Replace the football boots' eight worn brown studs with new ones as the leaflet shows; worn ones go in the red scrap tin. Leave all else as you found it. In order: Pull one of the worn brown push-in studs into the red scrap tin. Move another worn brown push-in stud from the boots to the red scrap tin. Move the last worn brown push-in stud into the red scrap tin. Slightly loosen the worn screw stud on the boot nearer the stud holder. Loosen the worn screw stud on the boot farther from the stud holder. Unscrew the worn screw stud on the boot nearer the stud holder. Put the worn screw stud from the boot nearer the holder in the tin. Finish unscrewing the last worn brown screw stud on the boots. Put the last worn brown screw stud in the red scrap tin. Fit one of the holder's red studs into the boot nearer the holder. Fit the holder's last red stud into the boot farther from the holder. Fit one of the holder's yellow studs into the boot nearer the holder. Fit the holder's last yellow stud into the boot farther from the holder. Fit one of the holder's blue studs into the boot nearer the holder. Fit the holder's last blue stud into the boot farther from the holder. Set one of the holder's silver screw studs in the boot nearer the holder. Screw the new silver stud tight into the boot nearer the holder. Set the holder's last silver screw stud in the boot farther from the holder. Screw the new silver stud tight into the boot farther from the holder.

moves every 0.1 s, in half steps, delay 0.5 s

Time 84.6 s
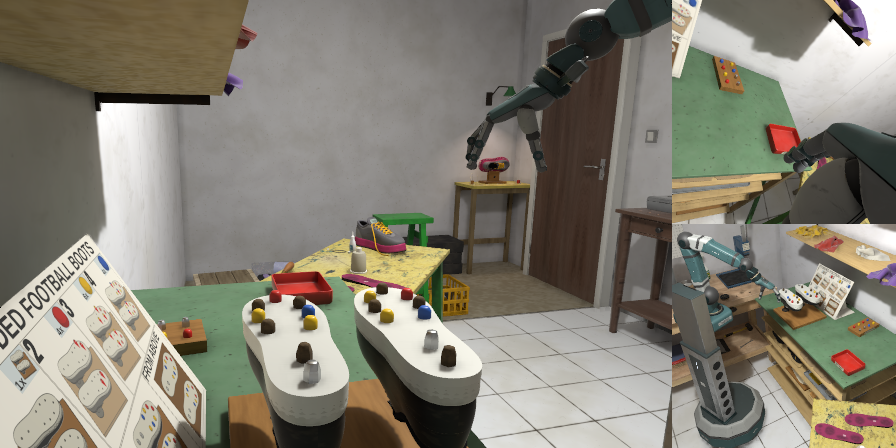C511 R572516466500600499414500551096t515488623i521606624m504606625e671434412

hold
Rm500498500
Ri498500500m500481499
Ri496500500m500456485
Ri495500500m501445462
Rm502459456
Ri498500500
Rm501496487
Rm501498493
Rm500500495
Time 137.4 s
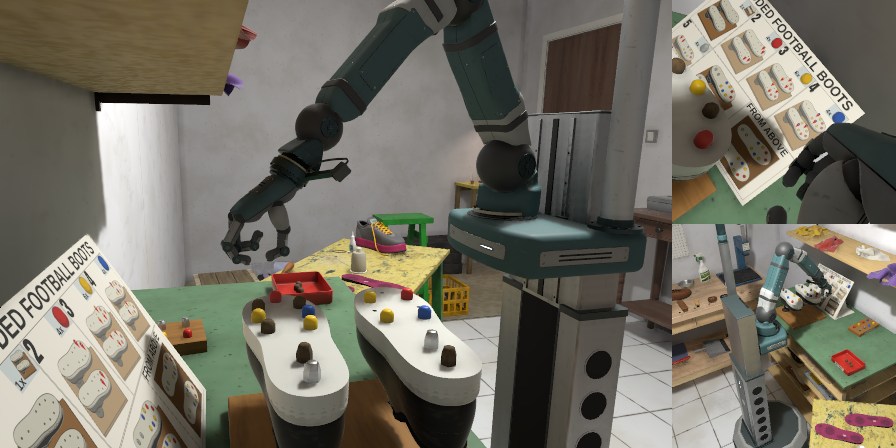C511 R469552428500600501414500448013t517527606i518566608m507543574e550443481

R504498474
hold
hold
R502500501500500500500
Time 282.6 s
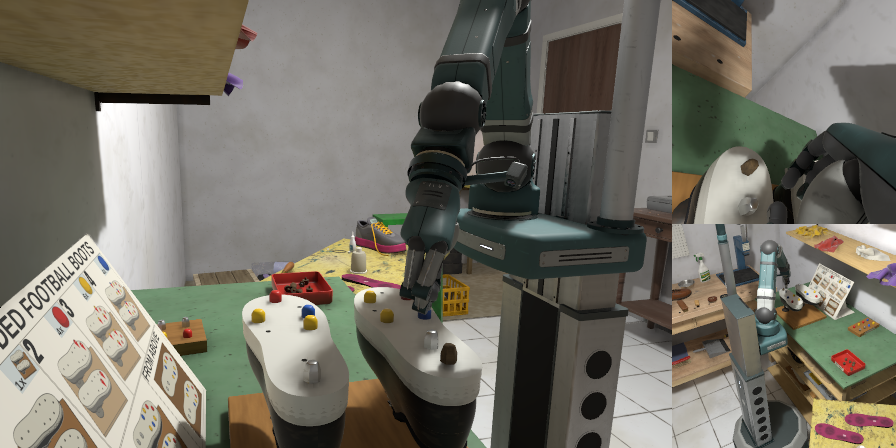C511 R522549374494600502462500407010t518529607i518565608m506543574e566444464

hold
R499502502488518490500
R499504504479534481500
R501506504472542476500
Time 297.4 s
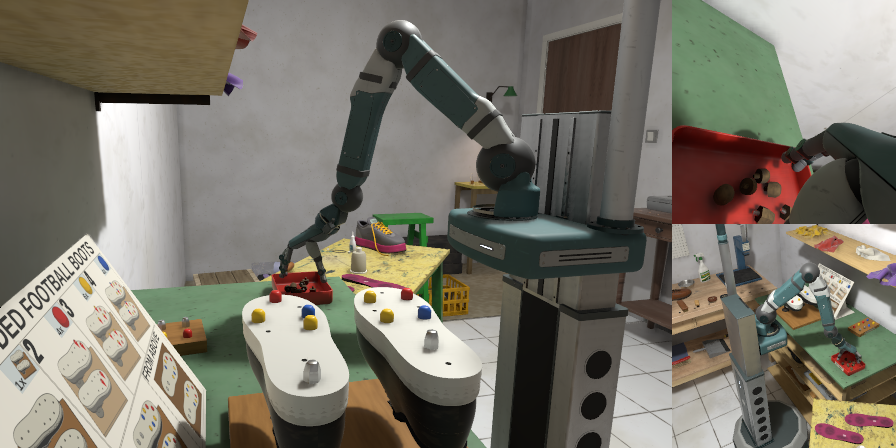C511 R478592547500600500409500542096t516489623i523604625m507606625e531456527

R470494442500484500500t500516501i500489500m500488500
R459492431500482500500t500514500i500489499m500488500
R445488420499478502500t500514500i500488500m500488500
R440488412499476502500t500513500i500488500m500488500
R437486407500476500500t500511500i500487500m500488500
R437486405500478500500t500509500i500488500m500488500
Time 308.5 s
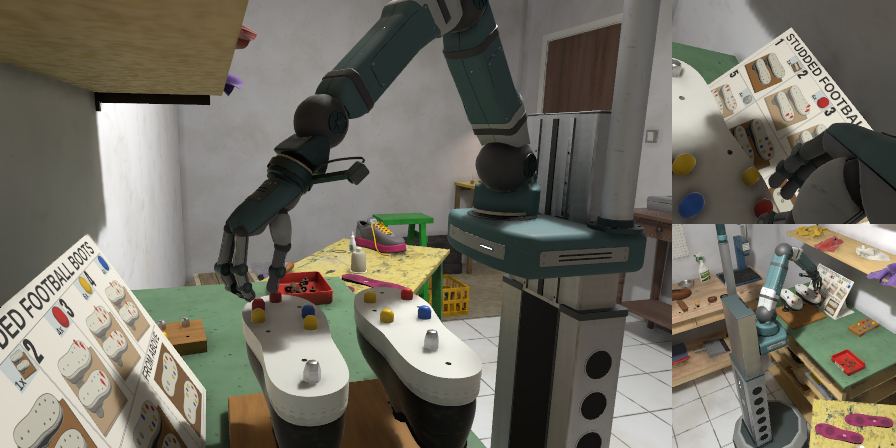C511 R473551401500600500424500435024t515528625i524566626m506566626e548448470

Rt500505500i500495500m500495500
Rt500503499i500498499m500498499
R498502499t501507498i499497499m500497498
R496508499t501511496i499495498m500495497
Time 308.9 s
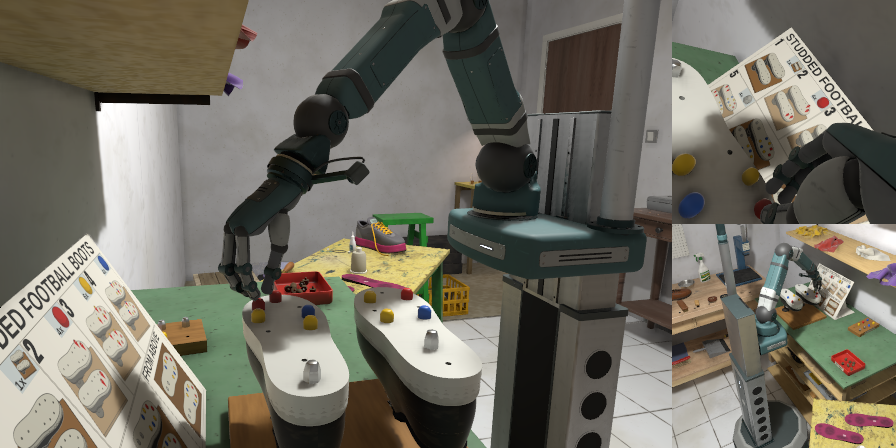C511 R473551401500600500424500435007t515537625i524558625m506558625e548448470

R496514499t501513495i498494498m500494497
R498518499t500504498i499498499m500498499
R500522500t500504499
R500530500
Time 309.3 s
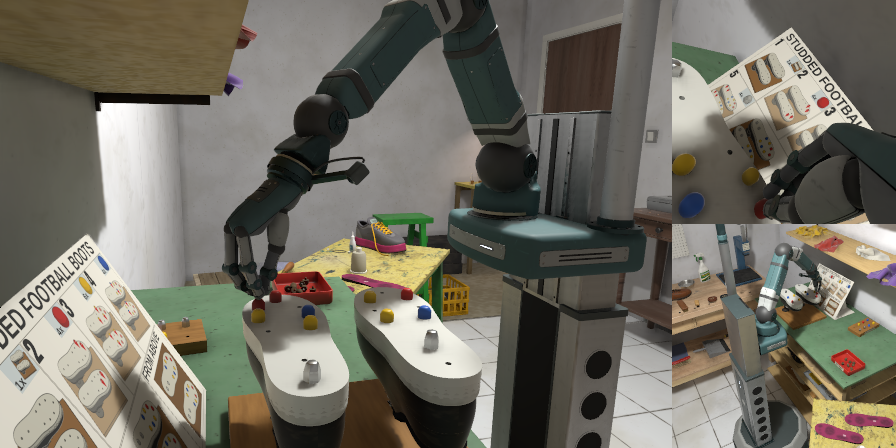C511 R473551401500600500424500435000t515542625i524553625m506553625e548448470

R500534500t501505499
hold
R498524499
R498508499
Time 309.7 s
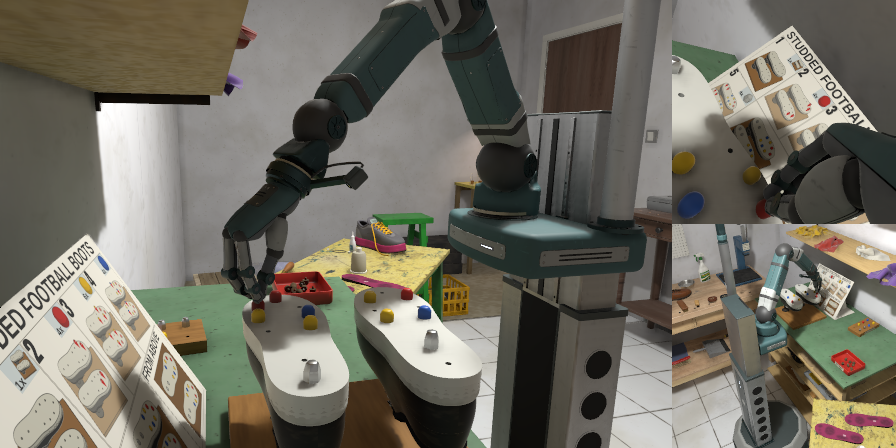C511 R473553401500600500424500435000t515544623i523552625m507551624e547449469

R498490499
R498468499
R502454501i500497499
R506456502t501506498m499497499
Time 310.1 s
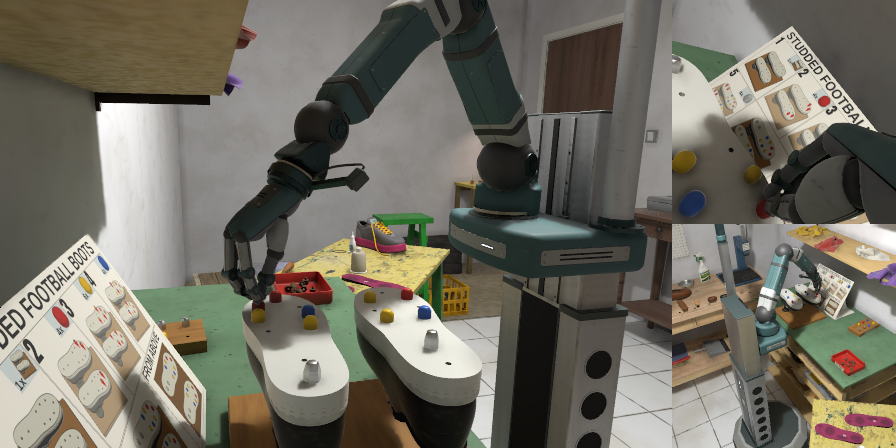C511 R473553401499600499424499435000t515544624i523553625m507552624e546449469

R504472501t501507497i499496499
Rt501508497m499496499
Rt501509496i498495498m500496498
Rt501510496m500495498
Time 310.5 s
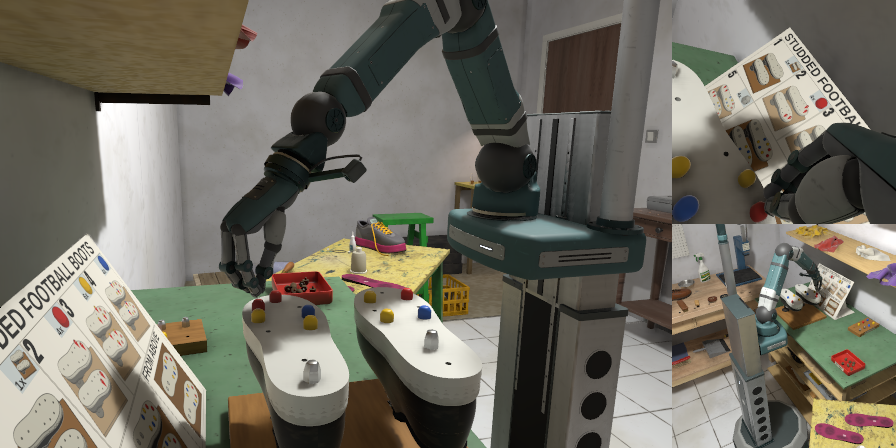C511 R473549401500600500424500435000t515544624i523553625m507552624e548448470

Rt500503499i500498499m500499499
R493498510500502500500t500501500i500499500m500501500
R482494526500506500500t500494500i500505500m500506500
R466498542500510500500t500486501i501511501m500511501
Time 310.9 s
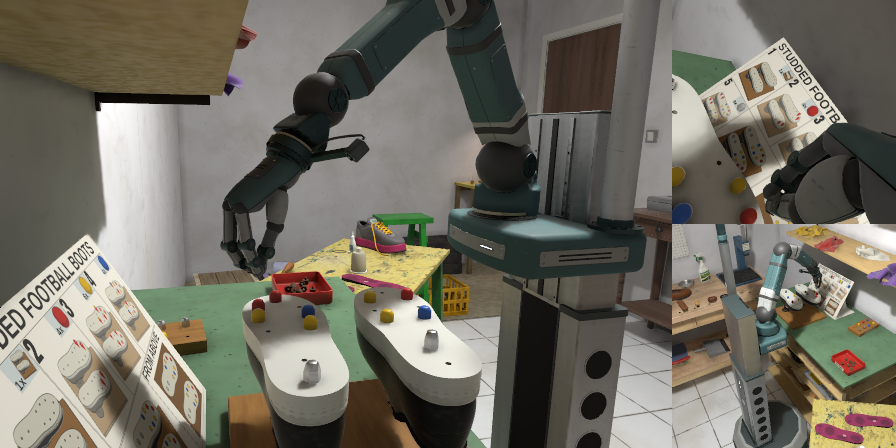C511 R473544401500600500424500435000t515545623i523552625m506552625e550446472

R452508554500514500500t500484501i501513501m500512501
R437524562500516500500i500509500
R425536565500518500500
R420546567500518500500
R420550567500518500500
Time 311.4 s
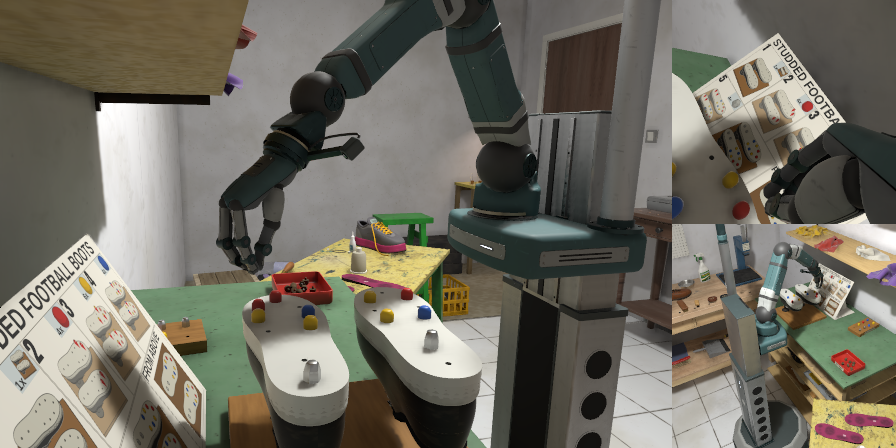C511 R471543405500600500422500437000t515542624i524555625m506555625e550446473

R422554568500518500500
R420556567499516502500
R422556568499516502500
R422556568499516502500
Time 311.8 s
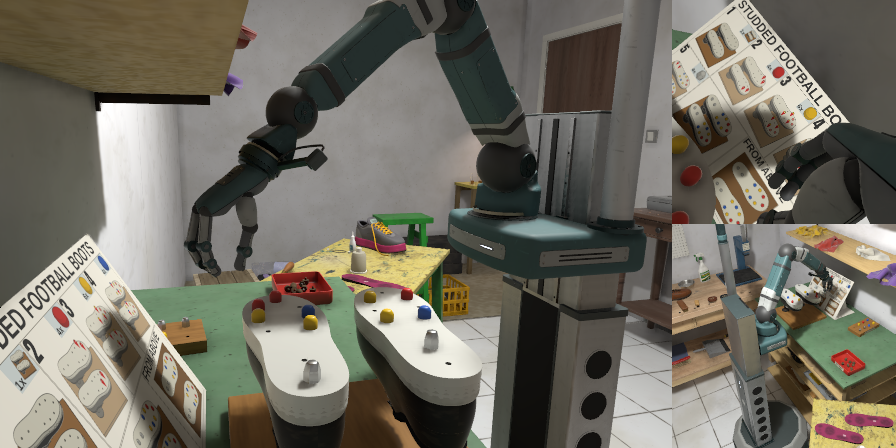C511 R458549417500600500415500447023t515528625i524566625m506565626e544448475

R422556568500516500500
R424556568500514500500
R424556568501514503500
R424552568499514502500
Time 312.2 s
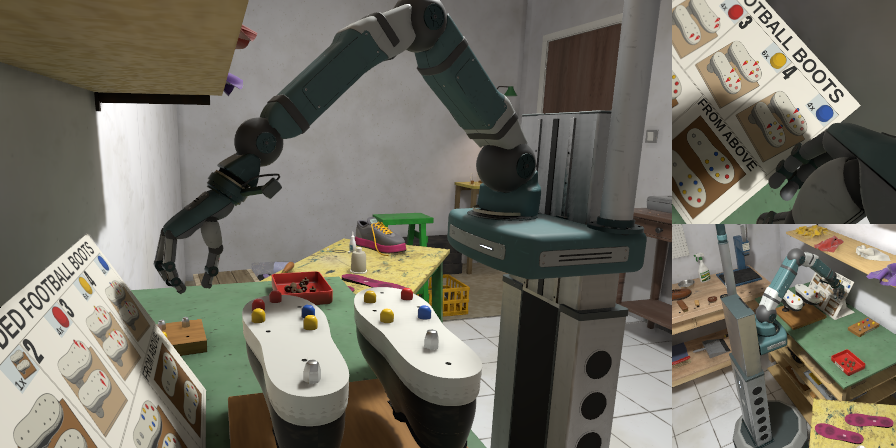C511 R442560430500600500409500458023t515528625i524566625m506565626e533455476

R428546563499514502500
R434540557499512502500
R446530544500508500500
R458520533502506501500
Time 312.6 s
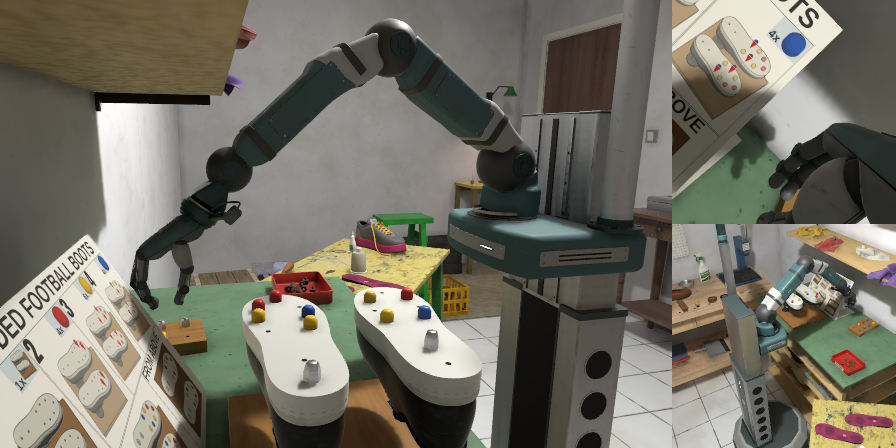C511 R426572444501600500405501468023t515528625i524566625m506565626e521466479

R473510521
R488504511499502502500
hold
hold
